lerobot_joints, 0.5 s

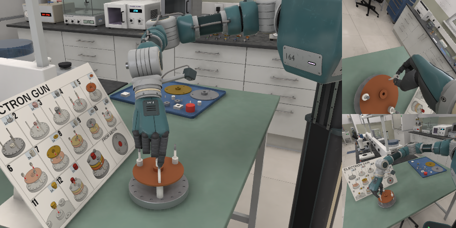R joints 79 30 -86 92 89 -52 -13, 552 56 129, 0 1 -100, 31 95 1, 4, tips 16 33 124, 16 58 125, 7 45 62, -10 43 56, -22 42 51. Torso joints 749. Base. Camera 805 635 523, -40 -82 -41, -90 44 -1
{"j1.pos": 79.3, "j2.pos": 30.2, "j3.pos": -86.2, "j4.pos": 91.7, "j5.pos": 88.7, "j6.pos": -52.1, "j7.pos": -13.3, "grip.pos": 4, "thumb_x.pos": 15.6, "thumb_y.pos": 33.0, "thumb_z.pos": 123.7, "index_x.pos": 15.8, "index_y.pos": 57.8, "index_z.pos": 125.3, "middle_x.pos": 6.8, "middle_y.pos": 45.3, "middle_z.pos": 62.5, "ring_x.pos": -10.3, "ring_y.pos": 42.7, "ring_z.pos": 55.7, "little_x.pos": -21.9, "little_y.pos": 41.9, "little_z.pos": 50.5, "t1.pos": 749.5, "forward.pos": 0.0, "left.pos": 0.0, "turn_left.pos": 0.0}

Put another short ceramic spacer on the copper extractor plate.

{"j1.pos": 76.2, "j2.pos": 29.7, "j3.pos": -88.5, "j4.pos": 90.0, "j5.pos": 87.0, "j6.pos": -48.2, "j7.pos": -14.9, "grip.pos": 0, "thumb_x.pos": 16.3, "thumb_y.pos": 43.3, "thumb_z.pos": 120.6, "index_x.pos": 17.1, "index_y.pos": 47.2, "index_z.pos": 121.7, "middle_x.pos": 6.8, "middle_y.pos": 44.8, "middle_z.pos": 63.0, "ring_x.pos": -10.5, "ring_y.pos": 43.0, "ring_z.pos": 55.6, "little_x.pos": -21.5, "little_y.pos": 41.9, "little_z.pos": 50.4, "t1.pos": 750.5, "forward.pos": 0.1, "left.pos": 0.1, "turn_left.pos": 0.0}
